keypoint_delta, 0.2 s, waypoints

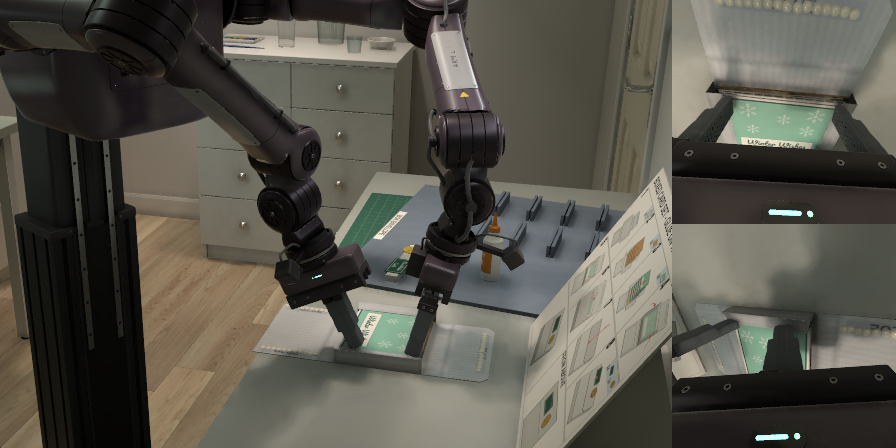R 33 566 1056, 42 90 -10, -88 44 21, 0. L 128 570 1094, -24 97 5, -23 -1 -97, 110. Base. Camera 600, 1 36 93, 100 -2 0

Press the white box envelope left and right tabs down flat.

R501500500500501500500501500 L499507498502500504499499495 B500500500
